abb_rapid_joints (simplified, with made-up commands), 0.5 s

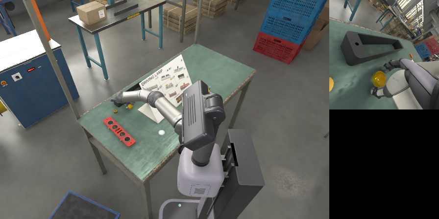R joints 99 55 28 45 -85 -61 103, 452 -616 815, 0 0 -100, -31 -95 0, 53, tips 13 6 105, 20 72 105, 5 72 105, -8 34 55. Torso joints 745. Base. Camera 180 420 1915, 2 -68 -74, -100 -4 1
MoveAbsJ [99.3,55.1,28.1,44.5,-85.0,-61.0,102.6], v10, fine, tool0;
g_MoveTo 52.9;
Set_thumb [12.8,6.5,104.6];
Set_index [19.8,71.9,105.4];
Set_middle [5.2,72.0,105.2];
Set_ring [-8.1,33.8,55.1];
Set_torso [745.3];
Set_base [0.0,0.0,0.0];

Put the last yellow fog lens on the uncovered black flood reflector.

MoveAbsJ [99.2,55.1,28.0,44.6,-85.0,-60.9,102.7], v10, fine, tool0;
g_MoveTo 39.8;
Set_thumb [12.9,13.1,104.6];
Set_index [19.8,63.9,105.4];
Set_middle [5.2,64.0,105.3];
Set_ring [-8.1,33.8,55.2];
Set_base [0.0,0.1,0.0];
